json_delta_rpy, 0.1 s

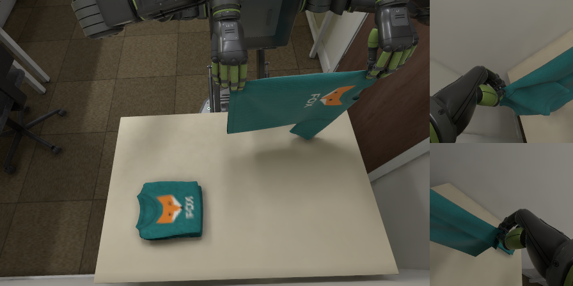R 403 -80 313, 24 1 -97, 97 4 24, 0, tips 16 47 121, 22 60 126, 5 55 124, -12 51 122, -28 53 110. L 394 246 313, 23 1 -97, -97 -4 -23, 0, tips 15 -49 121, 23 -58 125, 4 -56 125, -12 -51 122, -27 -54 109. Base. Camera 790 -129 780, -44 -2 -90, 4 100 -4

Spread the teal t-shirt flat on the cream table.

{"right": {"position": {"x": 8.1, "y": 0.2, "z": -8.7}, "rotation": {"roll": 0.5, "pitch": 0.5, "yaw": 0.0}}, "left": {"position": {"x": 7.2, "y": 0.1, "z": -8.9}}}
